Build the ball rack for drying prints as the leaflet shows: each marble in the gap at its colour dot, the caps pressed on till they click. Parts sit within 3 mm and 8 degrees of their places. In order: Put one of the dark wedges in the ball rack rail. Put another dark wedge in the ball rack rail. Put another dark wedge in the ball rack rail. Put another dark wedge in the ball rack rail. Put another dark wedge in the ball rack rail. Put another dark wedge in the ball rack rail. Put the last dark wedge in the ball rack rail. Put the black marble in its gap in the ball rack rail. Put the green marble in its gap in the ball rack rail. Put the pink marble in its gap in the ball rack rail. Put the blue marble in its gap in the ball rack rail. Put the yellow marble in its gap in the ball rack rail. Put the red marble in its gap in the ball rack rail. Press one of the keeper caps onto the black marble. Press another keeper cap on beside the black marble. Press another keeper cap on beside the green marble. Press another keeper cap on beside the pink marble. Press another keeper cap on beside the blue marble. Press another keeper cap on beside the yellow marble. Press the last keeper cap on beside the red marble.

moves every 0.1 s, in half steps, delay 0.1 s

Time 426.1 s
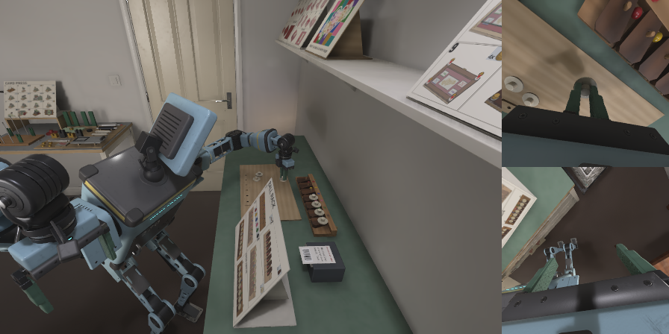C530 R419604322499600500453499412110e349579334 L544680527500600500544499410016e478641564

L610498433
L601516439
L584526451
L560524465
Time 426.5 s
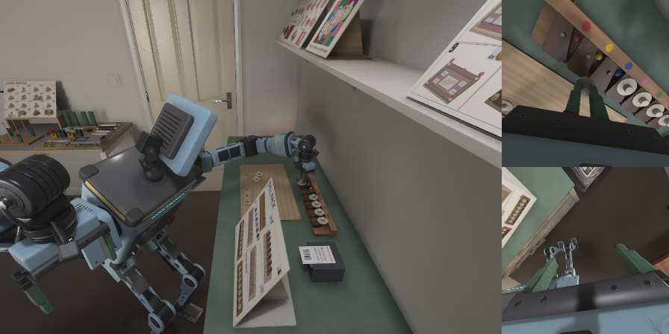C530 R419604322499600500453499412110e349579334 L569678512500600500544500410016e501641539

L537518478
L517510491
L506504499500500500500
hold
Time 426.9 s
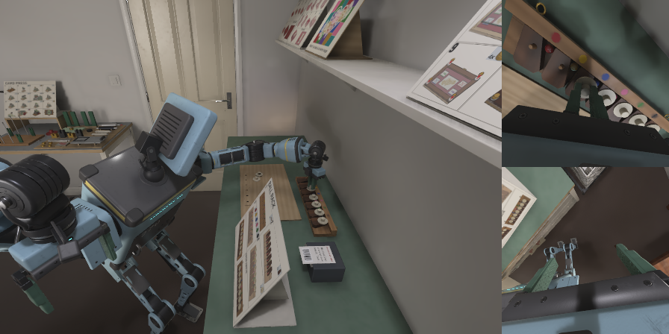C530 R419604322499600500453499412110e349579334 L576681508501600501544500410016e504641533

hold
hold
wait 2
L500504500
L500508500
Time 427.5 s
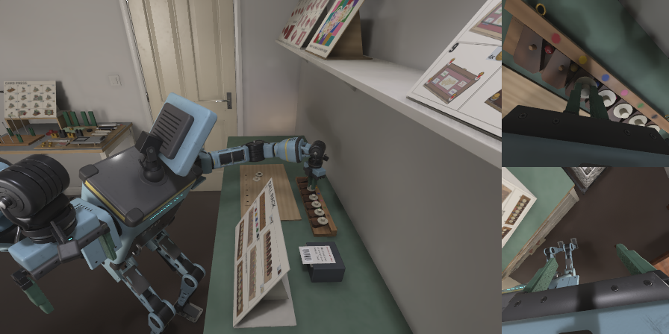C530 R419604322499600500453499412110e349579334 L576681508500600500544500410016e504641533

L500510500
L500510500
L500512500
L500512500
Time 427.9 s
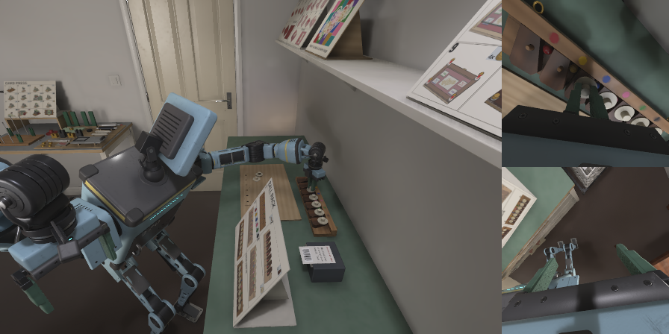C530 R419604322499600500453499412110e349579334 L576684508500600500544500410016e504642533

L500510500
L500510500
L500512500
L500516500499500502500
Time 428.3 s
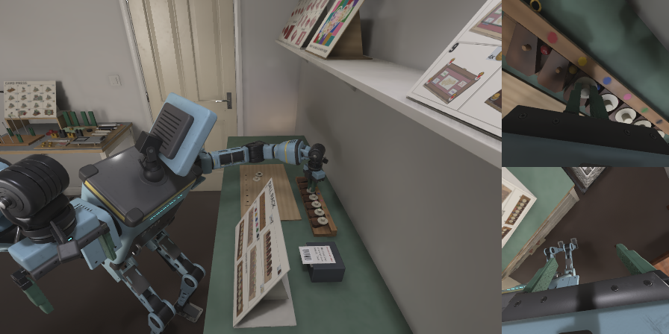C530 R419604322499600500453499412110e349579334 L576685508501600500544500410016e504643533

L500520500
hold
hold
L500518500499500502510
L500510500500500500504
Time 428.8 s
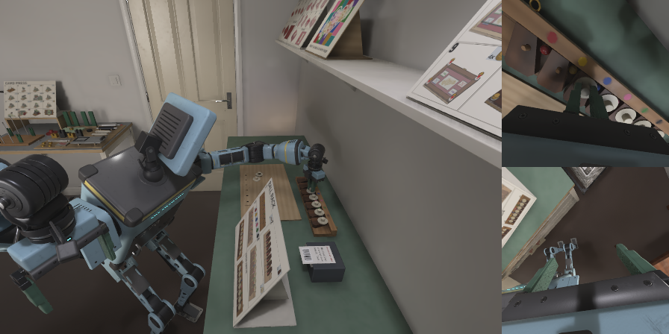C530 R419604322499600500453499412110e349579334 L576686508501600500544499410016e503643534

L500502500502500501509
L500498500
hold
hold
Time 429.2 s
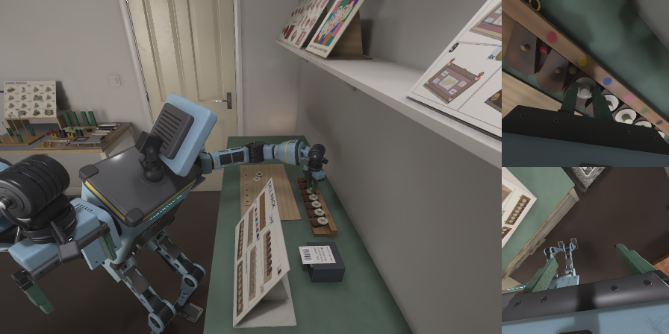C530 R419604322499600500453499412110e349579334 L576686508500600500545500410026e504643534

L500496500
L500486500
L498474499
L489460504
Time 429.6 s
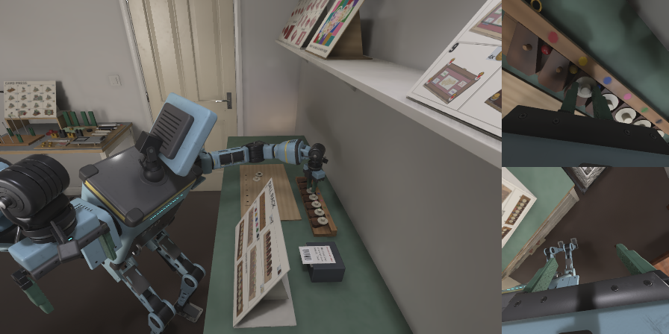C530 R419604322499600500453499412110e349579334 L576684508500600500544500410026e504643533

L476452514
L447464532
L419482546
L400492557
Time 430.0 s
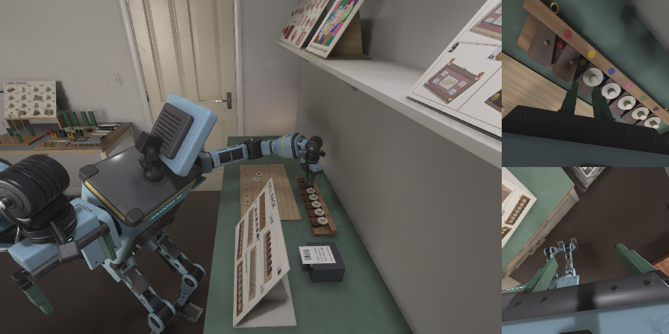C530 R419604322499600500453499412110e349579334 L570676511500600500544500410026e500640540

L392496561500500503514
L388498563
L387498564
L387500564499502502500
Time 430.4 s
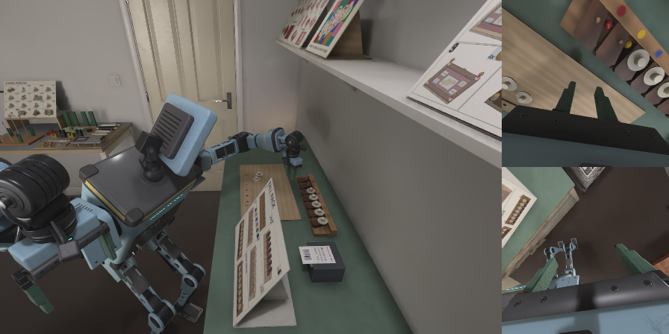C530 R419604322499600500453499412110e349579334 L547675524500600500544500410040e482641561

L388504563e388488565
L393516559e385492553
L400530554e387492541
L413542547502500501500e400492528
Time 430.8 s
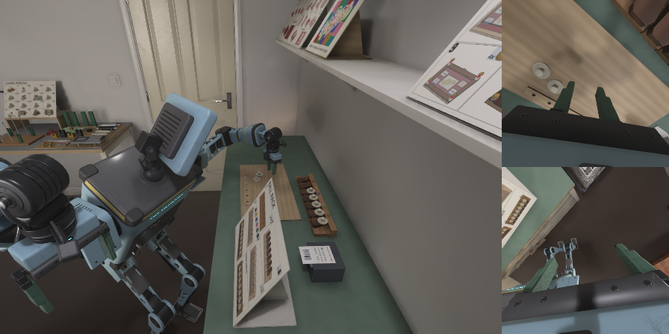C530 R419604322499600500453499412110e349579334 L521677539500600500544500410040e451638578

L431542537e414498519
L451534528
L471522518
L487510507
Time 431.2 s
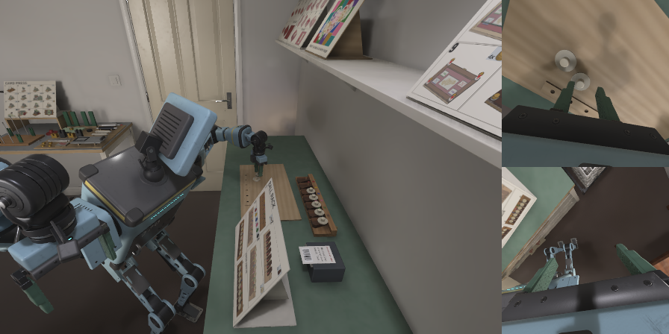C530 R419604322499600500453499412110e349579334 L507686547500600500544500410040e437637580

hold
hold
hold
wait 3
L500506500
